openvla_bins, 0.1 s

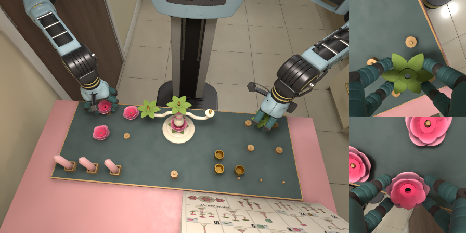R -253 -38 752, 1 48 88, -97 20 -11, 41, tips 19 -28 131, 19 29 131, -19 28 131, -19 -28 131. L 288 8 680, 1 49 87, 57 -72 39, 37, tips 19 27 131, 19 -27 131, -19 -27 131, -19 27 131. Base. Camera 696, -1 -48 -87

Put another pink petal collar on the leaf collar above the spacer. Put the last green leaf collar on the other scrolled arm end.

128 128 128 128 128 128 60 128 128 128 128 128 128 128 128 128 128 128 128 113 127 120 128 128 128 50 128 128 128 128 128 128 128 128 128 128 128 128 128 128 128
